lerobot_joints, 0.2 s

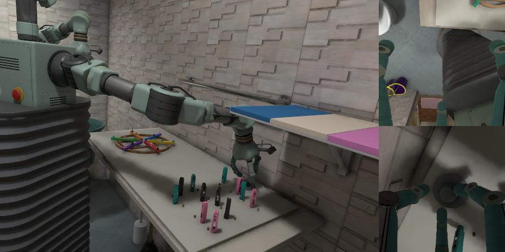R joints 116 108 -120 73 -116 73 -19, 256 -795 896, 30 -20 -93, -78 52 -36, 43, tips 0 -29 147, 25 15 146, -26 15 147. L joints 107 20 -68 120 -110 132 -31, 326 53 1166, 0 0 -100, 0 -100 0, 142, tips 0 82 147, 71 -41 147, -71 -41 147. Torso joints 384. Base. Camera -642 -867 1279, 91 33 -25, 36 -93 10
{"right_j1.pos": 115.8, "right_j2.pos": 108.0, "right_j3.pos": -119.7, "right_j4.pos": 72.9, "right_j5.pos": -116.4, "right_j6.pos": 72.7, "right_j7.pos": -19.1, "right_grip.pos": 30, "right_thumb_x.pos": 0.0, "right_thumb_y.pos": -29.4, "right_thumb_z.pos": 146.7, "right_index_x.pos": 25.5, "right_index_y.pos": 14.6, "right_index_z.pos": 146.3, "right_middle_x.pos": -25.9, "right_middle_y.pos": 15.0, "right_middle_z.pos": 146.9, "left_j1.pos": 106.6, "left_j2.pos": 20.4, "left_j3.pos": -68.2, "left_j4.pos": 120.5, "left_j5.pos": -110.0, "left_j6.pos": 131.9, "left_j7.pos": -31.5, "left_grip.pos": 100, "left_thumb_x.pos": 0.0, "left_thumb_y.pos": 82.0, "left_thumb_z.pos": 146.6, "left_index_x.pos": 71.1, "left_index_y.pos": -41.0, "left_index_z.pos": 146.5, "left_middle_x.pos": -71.1, "left_middle_y.pos": -41.1, "left_middle_z.pos": 146.5, "t1.pos": 384.1, "forward.pos": 0.0, "left.pos": 0.0, "turn_left.pos": 0.0}

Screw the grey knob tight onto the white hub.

{"right_j1.pos": 114.8, "right_j2.pos": 103.6, "right_j3.pos": -122.6, "right_j4.pos": 67.2, "right_j5.pos": -112.9, "right_j6.pos": 75.8, "right_j7.pos": -22.2, "right_grip.pos": 31, "right_thumb_x.pos": 0.0, "right_thumb_y.pos": -29.2, "right_thumb_z.pos": 146.7, "right_index_x.pos": 25.5, "right_index_y.pos": 14.7, "right_index_z.pos": 146.3, "right_middle_x.pos": -25.8, "right_middle_y.pos": 14.8, "right_middle_z.pos": 146.9, "left_j1.pos": 106.6, "left_j2.pos": 20.4, "left_j3.pos": -68.2, "left_j4.pos": 120.5, "left_j5.pos": -110.0, "left_j6.pos": 131.9, "left_j7.pos": -31.4, "left_grip.pos": 100, "left_thumb_x.pos": 0.0, "left_thumb_y.pos": 82.0, "left_thumb_z.pos": 146.6, "left_index_x.pos": 71.1, "left_index_y.pos": -41.0, "left_index_z.pos": 146.5, "left_middle_x.pos": -71.1, "left_middle_y.pos": -41.1, "left_middle_z.pos": 146.5, "t1.pos": 384.1, "forward.pos": -0.1, "left.pos": 0.1, "turn_left.pos": 0.0}
